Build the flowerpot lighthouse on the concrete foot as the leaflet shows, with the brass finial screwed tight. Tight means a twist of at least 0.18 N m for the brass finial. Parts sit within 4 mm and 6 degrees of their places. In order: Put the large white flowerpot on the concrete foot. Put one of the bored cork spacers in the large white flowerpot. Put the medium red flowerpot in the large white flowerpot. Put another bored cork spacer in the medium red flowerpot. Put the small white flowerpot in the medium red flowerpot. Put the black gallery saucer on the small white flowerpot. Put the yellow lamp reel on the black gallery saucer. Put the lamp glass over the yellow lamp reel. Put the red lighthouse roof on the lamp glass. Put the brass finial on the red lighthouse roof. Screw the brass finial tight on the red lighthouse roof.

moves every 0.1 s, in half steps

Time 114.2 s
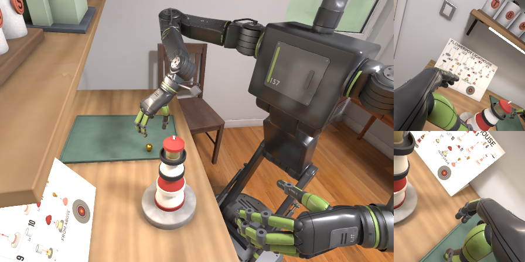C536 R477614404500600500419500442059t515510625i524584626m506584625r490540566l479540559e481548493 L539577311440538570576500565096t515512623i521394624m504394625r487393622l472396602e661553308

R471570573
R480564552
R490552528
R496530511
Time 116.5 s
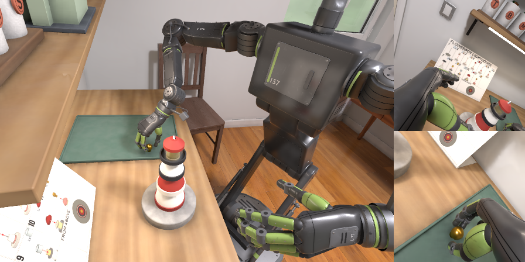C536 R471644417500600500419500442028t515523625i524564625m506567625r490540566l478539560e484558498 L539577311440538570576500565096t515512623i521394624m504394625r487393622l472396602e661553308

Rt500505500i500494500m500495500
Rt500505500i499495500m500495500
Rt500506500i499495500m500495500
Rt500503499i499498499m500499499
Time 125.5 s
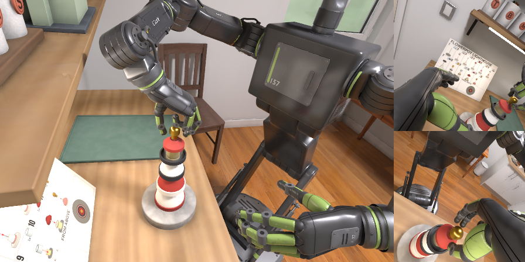C536 R497577358500600499595500530037t515521624i524573625m507573625r490541564l478540558e490524420 L539577311440538570576500565096t515512623i521394624m504394625r487393622l472396602e661553308

R501496504504406501500
R501496503502414501500r500500501l501500501e559486438
R499496504502416501500e569460445
R499492504501408503500e565456457
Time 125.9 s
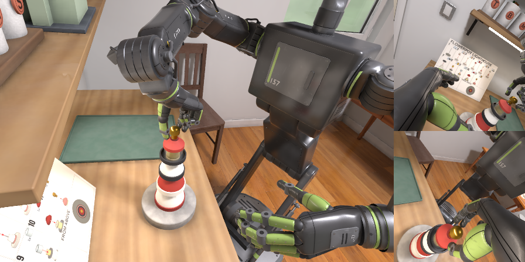C536 R497578358501600499556500583037t515521624i524573625m507573625r490541566l479540559e502521407 L539577311440538570576500565096t515512623i521394624m504394625r487393622l472396602e661553308

R501494504502400501500l500499501e541472478
R501498504502396501500e507488498
R499500502502396501500e483502513
R497498501502396501500e473502523
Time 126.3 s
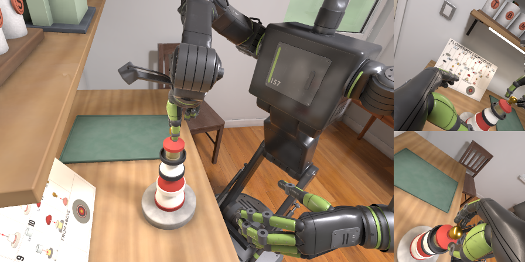C536 R497577358500600500483500599037t515521624i524573625m507573625r490540566l479539560e505517407 L539577311440538570576500565096t515512623i521394624m504394625r487393622l472396602e661553308

R500496500502396501500e489472528
R502494501500396500500e497450535
R504496501502396501500
R503498503502398501500
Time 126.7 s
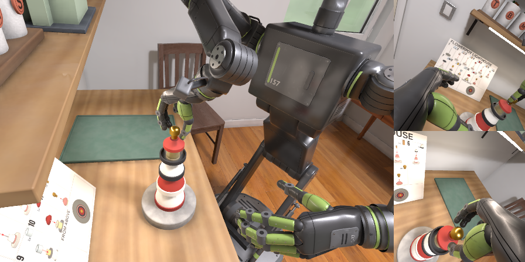C536 R497577358500600500418500557037t515521624i524573625m507573625r490540566l479539560e502509415 L539577311440537570576500565096t515512623i521394624m504394625r487393622l472396602e661553308

R501498503500398500500e461486561
R499496504501398498500
R501498504503396499500
R503498505502396501500
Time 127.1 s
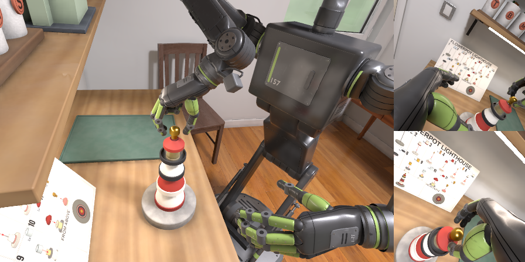C536 R497577358500600500402500482037t515521624i524573625m507573625r490540566l479539560e492507430 L539577311440538570576500565096t515512623i521394624m504394625r487393622l472396602e661553308

R503498505500398500500
R503498505501398498500
R501500504501400498500
R498502506501408498500
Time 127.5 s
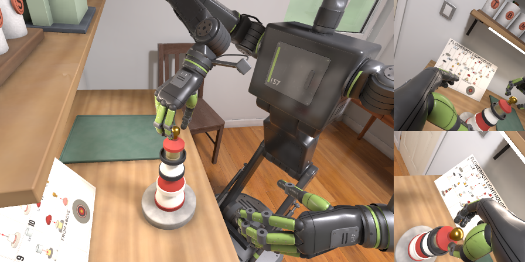C536 R498577358499600500442500418037t515521624i524573625m507573625r490540566l479539560e483513448 L539577311440538570576500565096t515512623i521394624m504394625r487393622l472396602e661553308

R498500506501416498500
R499498504501430498500
R499500502500446500500
R499500502498468499500
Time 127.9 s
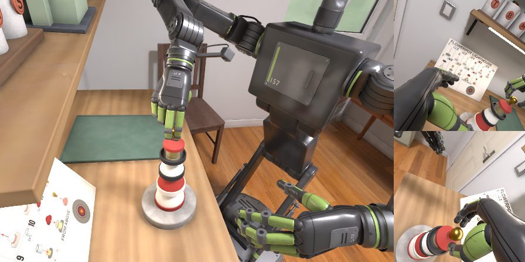C536 R498577359499600500492500400037t515521624i524573625m507573625r490540566l479539560e479520456 L539577311440538570576500565096t515512623i521394624m504394625r487393622l472396602e661553308

Re499504504
R501498504501498498500
hold
hold
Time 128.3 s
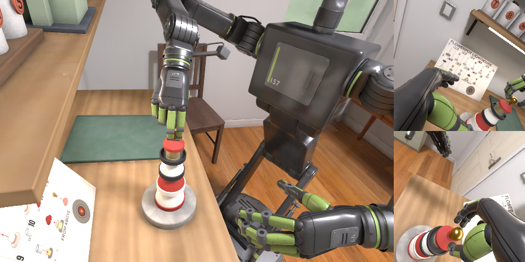C536 R498577359500600500498500400037t515521624i524573625m507573625r490540566l479539560e479520457 L539577311440538570576500565096t515512623i521394624m504394625r487393622l472396602e661553308

hold
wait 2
R501500504
R500500506
hold
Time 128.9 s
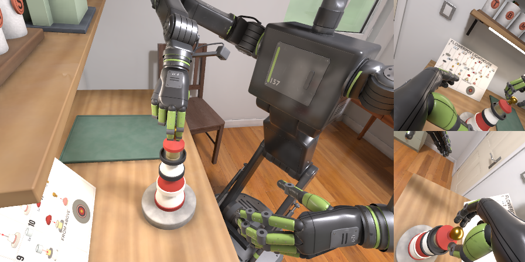C536 R498577359500600500497500400037t515521624i524573625m507573625r490540566l479539560e479520457 L539577311440538570576500565096t515512623i521394624m504394625r487393622l472396602e661553308

hold
hold
R502498501500504500500t500505500i500496500m500496500
R503498499500506500500
Ri500496500m500496500
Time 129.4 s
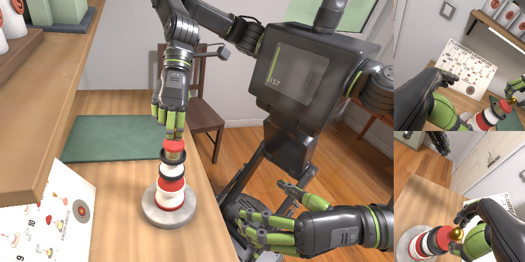C536 R498577358500600500495500400031t515524624i524570625m507570625r490540566l479539560e479520456 L539577311440538570576500565096t515512623i521394624m504394625r487393622l472396602e661553308

Rt500504500i500496500m500496500
Rm500496500
Rt500504500i500496500m500496500
Rt500499500i500496500m500495500
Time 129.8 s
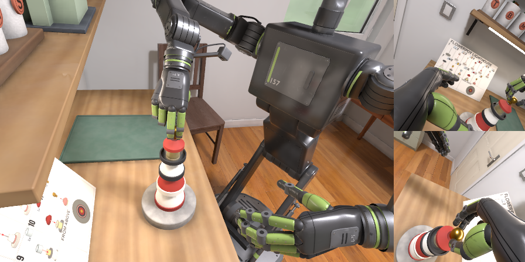C536 R498577359500600500495500400023t515527624i524565625m507565625r490540566l479539560e479520456 L539577311440538570576500565096t515512623i521394624m504394625r487393622l472396602e661553308

Rm500495500
Ri500496501m500501500
R501498503500504500500i500496501
R501498504499524502500i500495500
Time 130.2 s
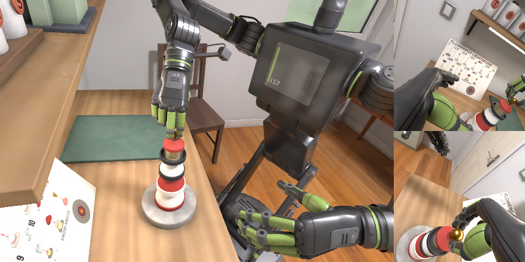C536 R498577358500600500494500400023t515525624i524561626m507565625r490540566l479539560e479520456 L539577311440538570576500565096t515512623i521394624m504394625r487393622l472396602e661553308

R501496504499546502500i500493499
R501496503498568499500t500504500i499496499m500498500e510484472
R499498502498584499500t500509498i498495498m500495498r500500498l500501498
R499498502498594499500t501514496i498493497m499493497r500500497l501500497
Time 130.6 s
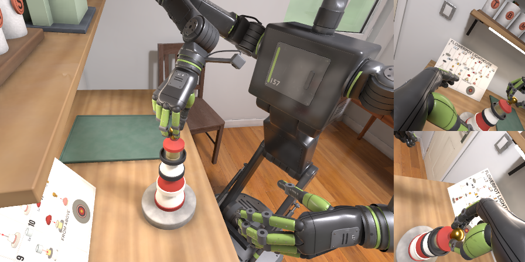C536 R498577358500600500449500414019t515528624i524558626m507565626r490540565l479539559e481515450 L539577311440538570576500565096t515512623i521394624m504394625r487393622l472396602e661553308

R499496502499600502500t501510498m499494498l501500497
R497496501499604502500t501507498i499494498r500500497l501501497
R499496504497606501500r500500497l501500497
R498496506497606501500i499495498l500500498e546490412
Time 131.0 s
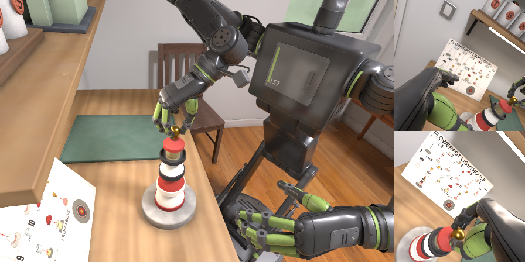C536 R498577358500600500407500465017t515529624i524557625m506565625r490540562l479540556e489510432 L539577311440538570576500565096t515512623i521394624m504394625r487393622l472396602e661553308

R500496506500604500500r500500497l500500498e553490417
R502496507500604500500t500509498i498495498m500493497l500500498
R502496507500606500500t500510498i498494498m500492497r500501497l500501498
R502496507500604500500t500511497i498493497e536526438
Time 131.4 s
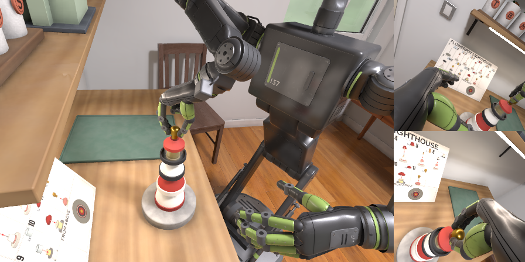C536 R497577358499600500414499551017t516530624i524558625m506565626r490541558l479540553e499511416 L539577311440538570576500565096t515512623i521394624m504394625r487393622l472396602e661553308

R504498508498604499500l500501499
R504498508498604499500r499501499l500501499
R504498508498604499500i499493498e529522459
R504498506498604499500r500501499l500501499e536506463
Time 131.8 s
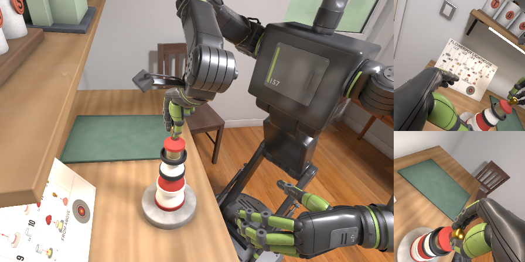C536 R496577358499600501465499594016t516530624i524557625m506565625r490542557l478541552e504517407 L539577311440538570576500565096t515512623i521394624m504394625r487393622l472396602e661553308

R507498504496606499500e528506474
R505498504496604499500e506516487
R505500504496604499500e472532509
R505502504496604499500e447534531
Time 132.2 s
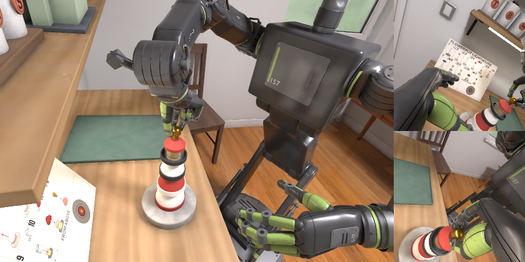C536 R497577359499600501550500586016t516530624i524557625m506564625r490542556l478542551e505519405 L539577311440538570576500565096t515512623i521394624m504394625r487393622l472396602e661552308

R501502504496606499500
R504502501496606499500e440506566
R506502500496604501500e435502581
R505502497496606501500
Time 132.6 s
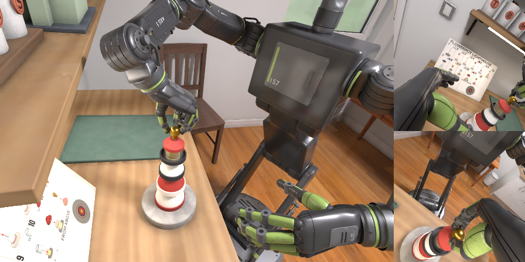C536 R497577360499600502597500526016t516529624i524556625m506564625r490542556l478542551e492520419 L539577311440538570576500565096t515512623i521394624m504394625r487393622l472396602e661553308

R501502496494606500500
R501502496494606500500
R499502497494606500500t498512497i498495498r499501500
R497502497495606503500e495456585
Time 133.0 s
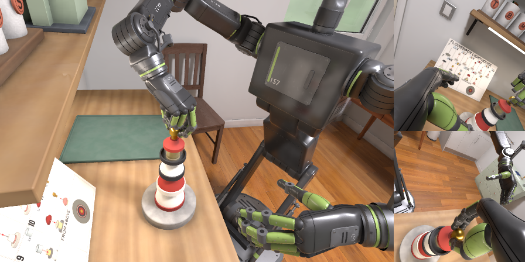C536 R498577359500600501587500450016t516529624i524556625m506563625r490542556l478542551e485513439 L539577311440538570576500565096t515512623i521394624m504394625r487393622l472396602e661553308

R497500497495606503500
R494500498494588500500e520448547
R494500500494564500500e521460526
R494500500496538501500
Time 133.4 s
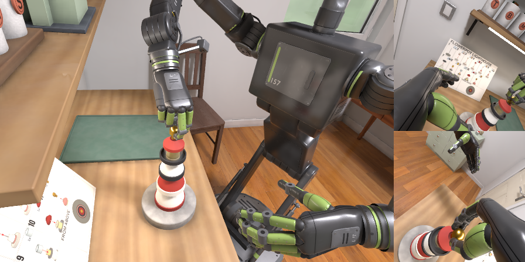C536 R499577359501600501539500408016t515529624i524556625m506564625r490543556l478542551e489502449 L539577311440537570576500565096t515512623i521394624m504394625r487393622l472396602e661553308

hold
hold
R493500502499496502500t499511497i499496499
R493500502499490502500t500505499i500498500m500497499
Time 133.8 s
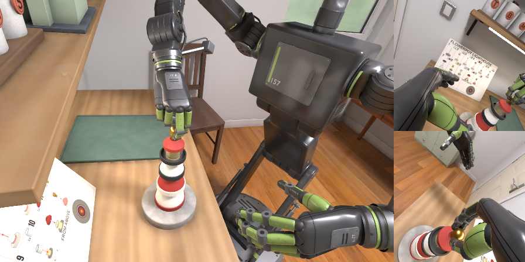C536 R499577359501600501534500406017t515529624i524557625m506564625r490543556l478542551e490500450 L539577311440538570576500565096t515512623i521394624m504394625r487393622l472396602e661553308

R493500502497472501500t500499500i500501500m500501500
R493502502497450501500t499497500i500502500m500503500
R493502502500424500500t498496500i500504500m500505500
R495502503500406500500t499492500i501514499m500508500r500499502l500499501
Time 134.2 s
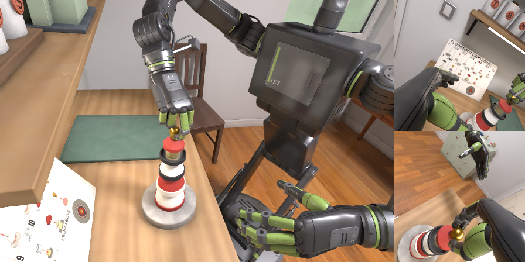C536 R498577359500600501565500424023t515526624i524561626m506567625r490543556l478542551e484511447 L539577311440538570576500565096t515512623i521394624m504394625r487393622l472396602e661553308

R499502504500398500500i500515499m500506500r500500504l501498505
R501498504501394498500t500497500i499512499m500503500r500499503l500499504
R501496503501394498500i499503500r500498506l501498504
R501498503501394498500t500501500i499498501l501498503
